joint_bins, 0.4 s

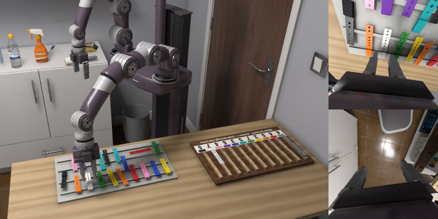R joints 3 -1 26 129 0 26 -3, 309 -202 178, 0 0 -100, 0 100 0, 94. L joints 16 66 11 48 -17 46 63, 614 392 60, 11 24 -96, -93 38 -1, 32. Torso joints 717. Base. Camera 1026 1266 950, -57 -63 -53, -76 65 3

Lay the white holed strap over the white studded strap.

128 128 128 128 128 128 128 255 130 138 124 119 129 131 124 87 128 128 128 128
